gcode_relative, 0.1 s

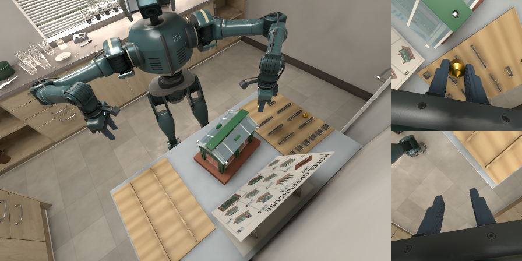R 371 -329 1092, 0 0 -100, 96 -27 0, 40. L 486 283 1041, -1 0 -100, -83 56 1, 24. Base. Camera 907 -94 1641, -58 11 -81, 36 93 -13

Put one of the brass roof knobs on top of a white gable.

T2 G91 G1 X6.7 Y-25.6 Z6.2 A0.0 B-0.1 C4.1 S0.4
